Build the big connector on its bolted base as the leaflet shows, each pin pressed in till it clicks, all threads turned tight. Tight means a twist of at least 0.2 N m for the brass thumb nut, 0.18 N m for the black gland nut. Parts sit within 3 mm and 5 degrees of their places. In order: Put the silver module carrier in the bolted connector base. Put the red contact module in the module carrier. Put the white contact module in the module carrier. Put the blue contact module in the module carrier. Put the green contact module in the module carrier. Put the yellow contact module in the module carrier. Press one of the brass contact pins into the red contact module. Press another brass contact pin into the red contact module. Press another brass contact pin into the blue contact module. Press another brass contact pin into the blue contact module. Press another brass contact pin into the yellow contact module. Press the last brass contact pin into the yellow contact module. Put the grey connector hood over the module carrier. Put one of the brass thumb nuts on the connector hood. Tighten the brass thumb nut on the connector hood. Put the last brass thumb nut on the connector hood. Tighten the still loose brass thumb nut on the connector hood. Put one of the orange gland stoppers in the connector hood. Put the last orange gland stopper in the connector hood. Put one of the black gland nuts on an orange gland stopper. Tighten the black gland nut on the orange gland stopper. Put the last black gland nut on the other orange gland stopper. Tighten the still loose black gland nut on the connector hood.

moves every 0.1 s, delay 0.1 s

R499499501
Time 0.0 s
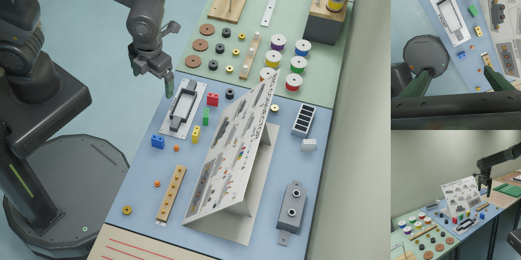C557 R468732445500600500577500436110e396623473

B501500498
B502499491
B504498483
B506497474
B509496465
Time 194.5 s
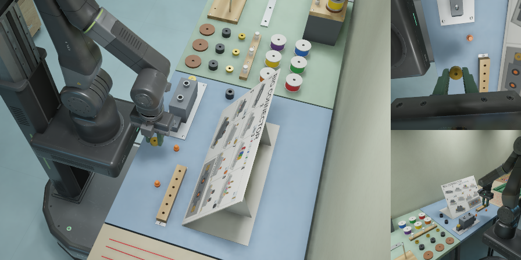C557 R470768429499600498597500475025e411643456

R521493546501477500500
R518502539502476500500
R514509530502478500500
R510514521501482500500
R506516511500489500500
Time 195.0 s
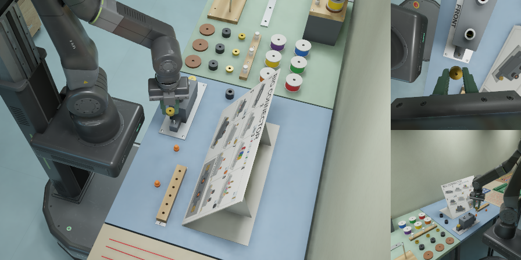C557 R480767450499600499599501515025e417643454

R502516503
R500515500500499499500
R500515500
R500514500
R500513500
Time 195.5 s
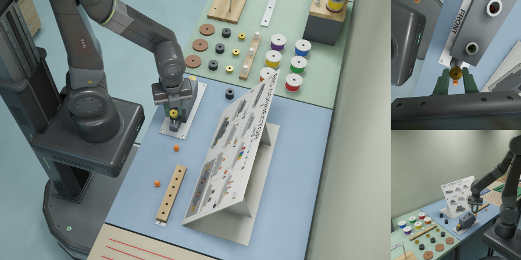C557 R480776451500600499598500522025e427643457

R500508500
hold
hold
hold
hold
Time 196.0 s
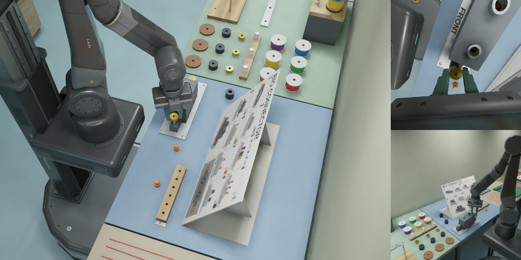C557 R480779451500600499598500522025e430643457

R500500499
hold
R500500499
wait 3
R500501499
R500503499
R500505499
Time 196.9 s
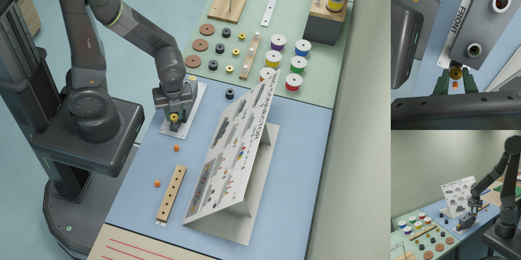C557 R481780451500600499598500522025e431643457

R499505500
R499505500501500500500
R500505500
R500506500
R500505500
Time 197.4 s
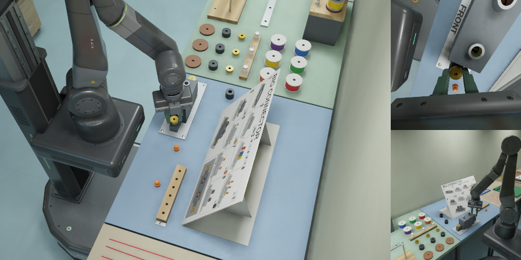C557 R480783451500600500598500522025e435644458

hold
hold
R500501500503522500500
R500501500506545500500
R500501500505555500500
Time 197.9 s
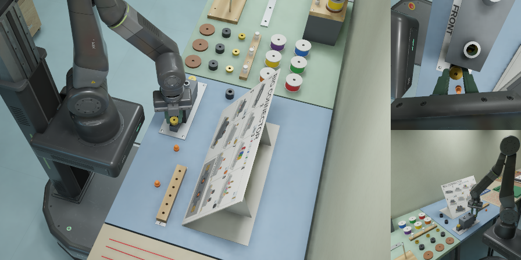C557 R480783451501600504600500490025e435644458

R500501499502555502500
R500501499502555504500
R500501499502555504500
R499501500501555504500
R499501500501555503500
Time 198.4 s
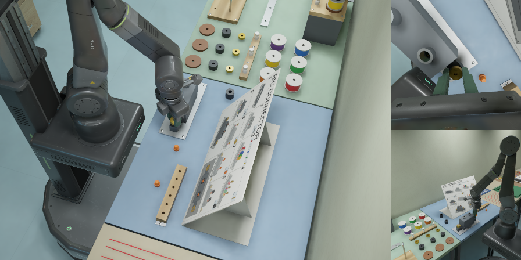C557 R481783451502600505544504410024e435644457

R499501500502556503500
R499501500502555504500
R499501500502555504500
R499501500502555503500
R499501500502555503500
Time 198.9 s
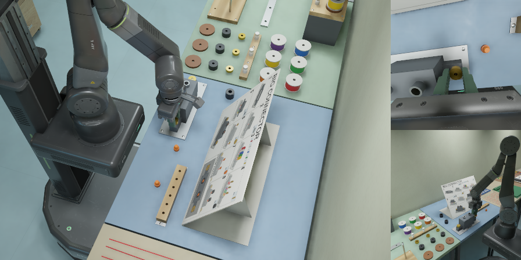C557 R481783451502600505447505415024e435644457

R499501500502556503500
R499500501502556504500
R500500501502555504500
R500501501501555503500
R500500501501555503500
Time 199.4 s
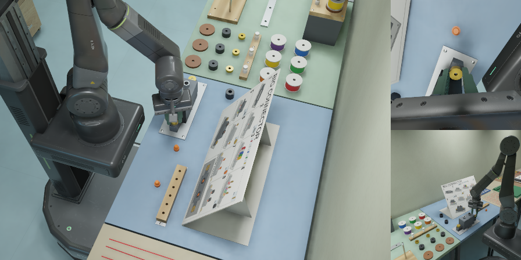C557 R480783451502600505400502501024e435644457

R500500501501555503500
R500500501502555504500
R500500501502555504500
R500500501502552503500
R500500500501533502500
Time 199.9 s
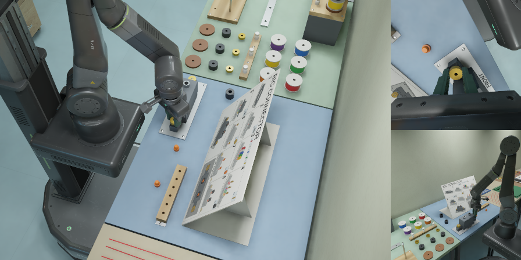C557 R480783451502600505447497585024e435644457

hold
hold
hold
R500500501501500501510
R500500501501500501507
hold
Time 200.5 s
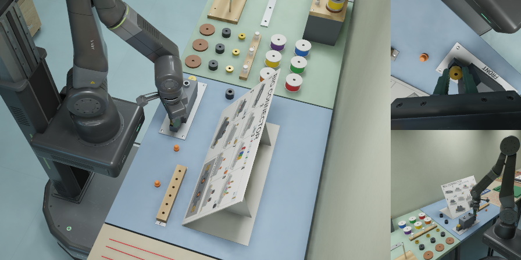C557 R480783451502600505456496590024e435644457

hold
hold
R500500500
R500498500500487499500
R500494500500464498500
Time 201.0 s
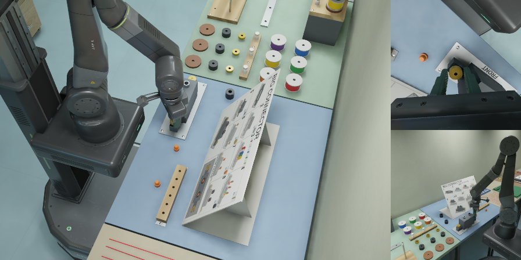C557 R481783451502600505450496586031e435644457

R500491500500448497500
R500492500499444497500
R500495500499443497500
R500498500499442497500
R500500500499442497500
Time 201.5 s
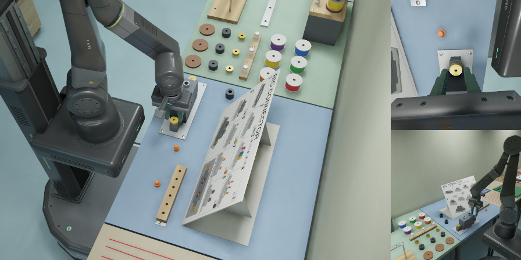C557 R481780451501600506400501503031e431643457

R500500500499443497500
R500500499499443497500
R500500499500442496500
R500500500500442497500
R500500500499443497500
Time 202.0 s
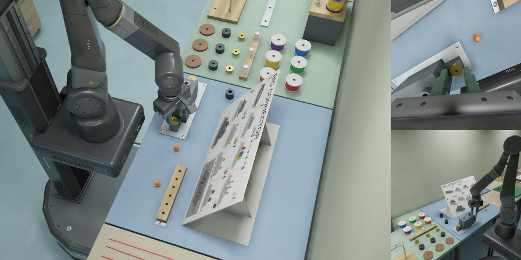C557 R481780451501600506450506414031e431643457

R500500500499443496500
R499500500499443496500
R499499500499442497500
R500499500499442497500
R500500500499443496500
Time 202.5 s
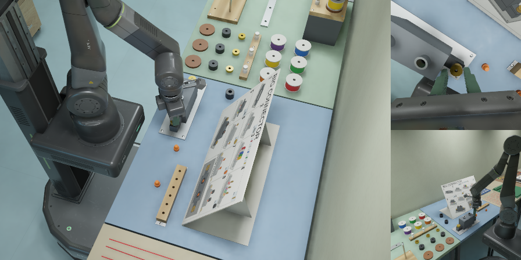C557 R481780451501600506552504415031e431643457

R500500500499443496500
R500502500499443497500
R500506500499443497500
R500509500499442496500
R500507500499442496500
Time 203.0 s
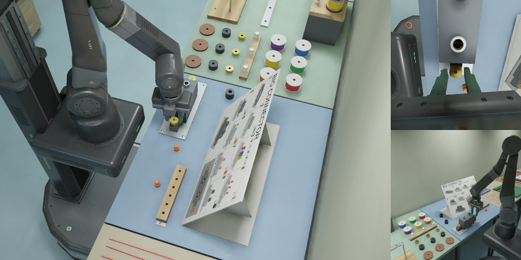C557 R481782451501600506600498505031e434644457

R500504500499455497469
R499501500499478499500
hold
hold
hold
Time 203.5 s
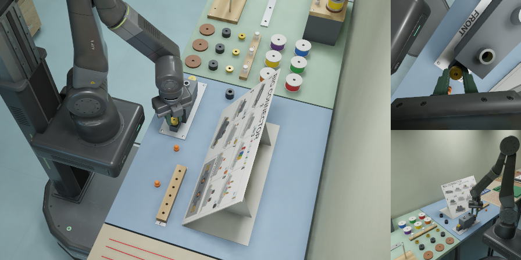C557 R480783451501600506590496544024e436644457

hold
R501500500501513500500
R501500500501536502500
R501500500501552503500
R500500500501557503500
R500500500501558504500
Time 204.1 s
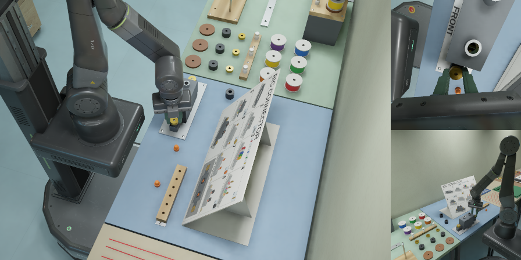C557 R480784451502600506600499490024e435644457

R500500500501558504500
R500500500501557504500
R500500500502557504500
R500500500502558504500
R500500500502558504500
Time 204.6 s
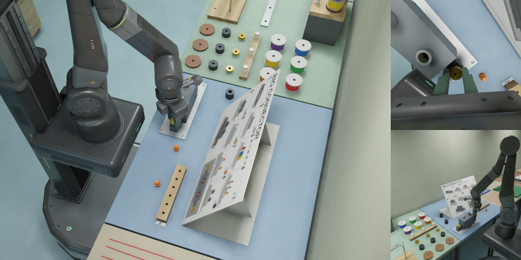C557 R481784451502600505539504408024e435644458

R500500500503557504500
R500500500503558503500
R500500500502558503500
R500500501502557503500
R500500501502557503500
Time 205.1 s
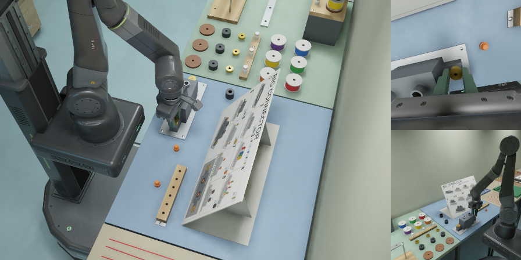C557 R481784451502600505438505422024e436644457

R500500501502558503500
R500500501502558503500
R500500501501558503500
R500500501501557504500
R500500501502557504500
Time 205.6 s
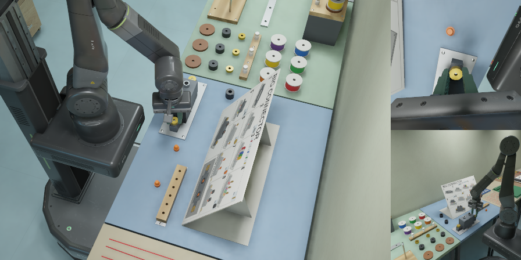C557 R480784451502600505402501517024e436644457

R500500501502558503500
R501500501501558504500
R501500501501545503500
R501500501501522502500
hold
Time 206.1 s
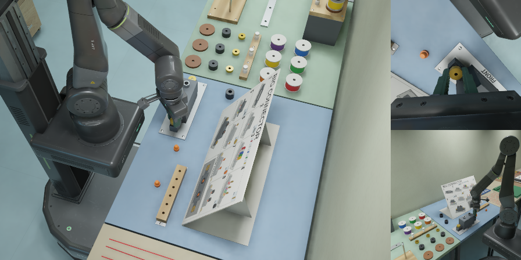C557 R480784451502600505452497588024e436644458

hold
R500500500500500500500
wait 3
R500500500500500500510
R500500500500500500507
hold
hold
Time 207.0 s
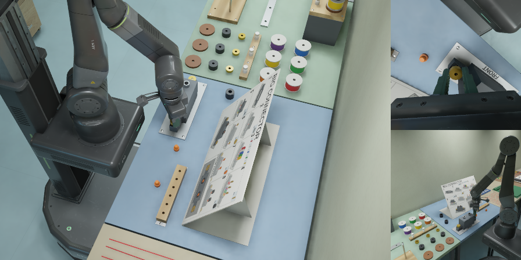C557 R480784451501600504457497590024e436644458

hold
hold
R500500500500498500500
R500497500501484499500
R500493500501466498500
R500492500500455497500
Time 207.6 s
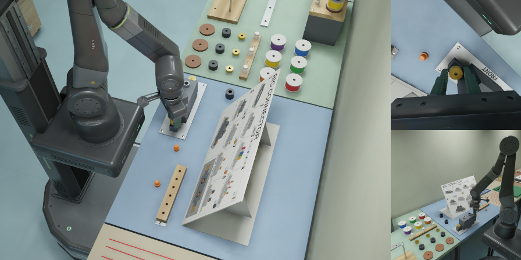C557 R481783451502600506443496582031e434644457

R500493500499448497500
R500495500499444497500
R500497500499443497500
R500499500499443497500
R500500500499443497500
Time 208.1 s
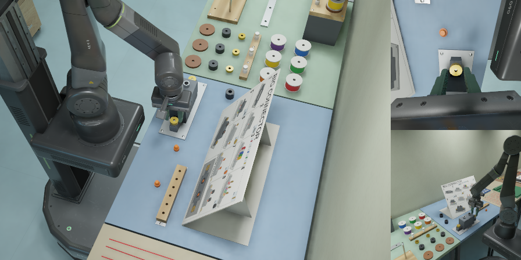C557 R481780451502600506400502497031e431643457

R500500500499443497500
R500500500499442497500
R500500500499442497500
R500500500499443497500
R500500500499443497500
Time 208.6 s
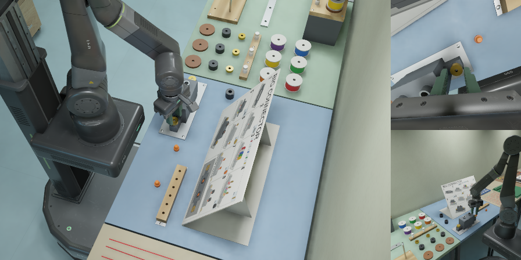C557 R481780451501600506455506411031e431643457

R500500500499442497500
R500500500499442497500
R500500499500443496500
R500500499500443496500
R500500500499443497500
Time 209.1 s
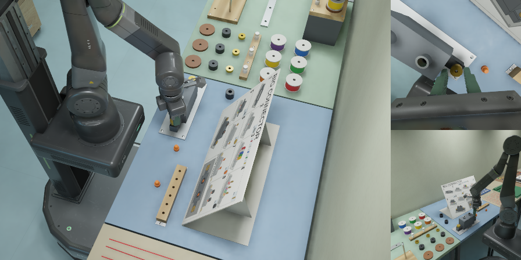C557 R481780451502600506557504418031e431643457

R500501500498442497500
R500505500499442497500
R499508500499443497500
R499507500499443496500
R500504500500451497469
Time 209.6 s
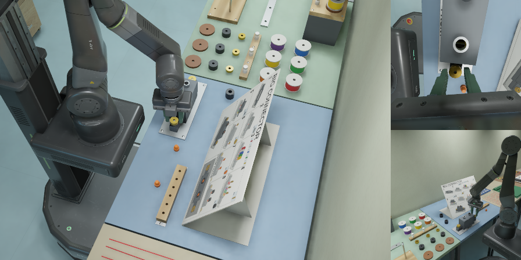C557 R481782451501600506600499500031e434644457

R500502500500473498500
hold
hold
hold
R500499500500500500500
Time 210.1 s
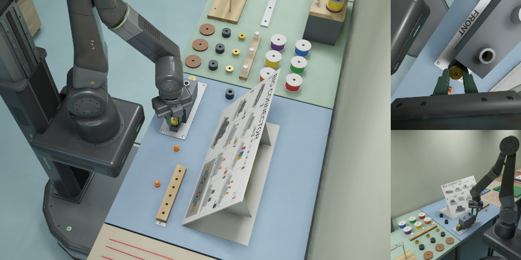C557 R480784451501600506590496544024e436644457

R500500500500509500500
R500500500500531502500
R500500500501549503500
R500500500501556503500
R500500500501558504500
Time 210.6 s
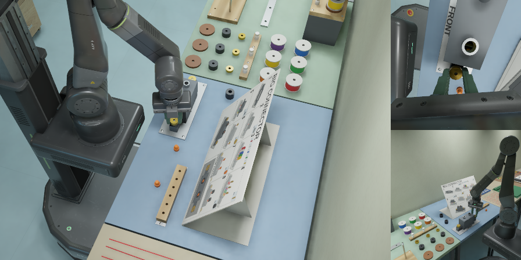C557 R480784451502600506599499484024e436644457

R500500500501558504500
R500500500502557504500
R500500500502557504500
R500500500502558504500
R500500500502558504500
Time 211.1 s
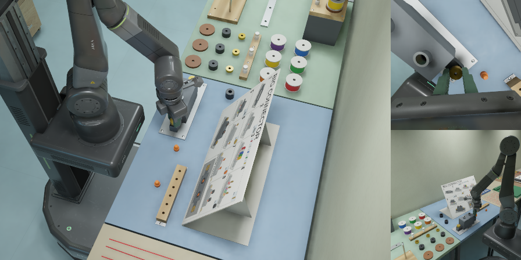C557 R480784451502600505533504406024e436644458

R500500500502558504500
R500500500502557504500
R500500500502557503500
R500500500502558503500
R500500500502558503500
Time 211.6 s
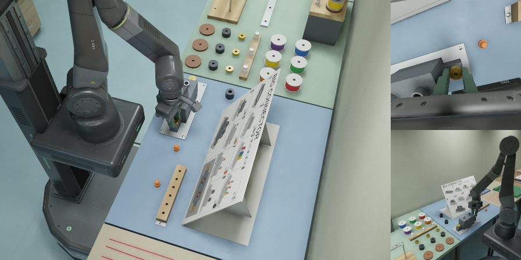C557 R480784451501600505433505426024e436644458

R500500500502557503500
R501500500501557503500
R501500500501558503500
R500500500501558503500
R500500500501557503500
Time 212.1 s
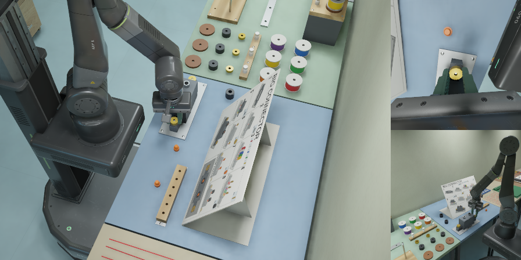C557 R480784451502600506403501524024e436644457

R500500500501557504500
R500500500502557504500
R501500500502549503500
R501500500501527502500
hold
